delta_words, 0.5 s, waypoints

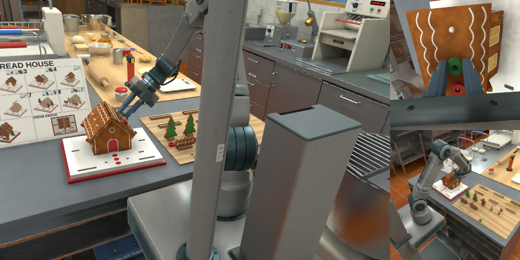R -214 457 985, -63 71 -31, 64 70 32, 21. Base. Camera 603, 4 46 89, 100 -8 0

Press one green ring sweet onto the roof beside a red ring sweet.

R left 8 down 8 near 3 tipaway 0 close 5 B500500500
